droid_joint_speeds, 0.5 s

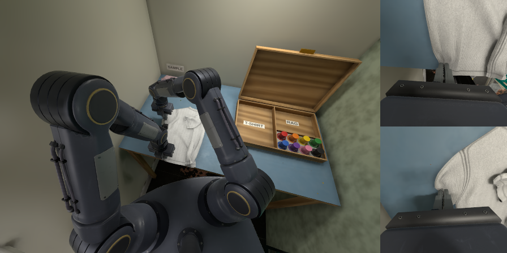R joints -22 68 -5 66 -17 55 61, 572 -5 15, 0 0 -100, -50 -87 0, 2. L joints -43 48 -17 122 -12 22 12, 333 37 14, 0 0 -100, -50 -86 0, 3. Torso joints 465. Base. Head -15 57. Camera 40 -18 705, 52 -14 -84, -26 -97 0

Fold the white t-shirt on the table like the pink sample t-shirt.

[-0.01, -0.04, 0.00, 0.03, 0.00, 0.00, 0.01, 0.99, -0.01, -0.02, 0.00, 0.00, 0.00, 0.02, 0.00, 0.99, 0.000, 0.000, 0.000, 0.000, 0.00, 0.00]
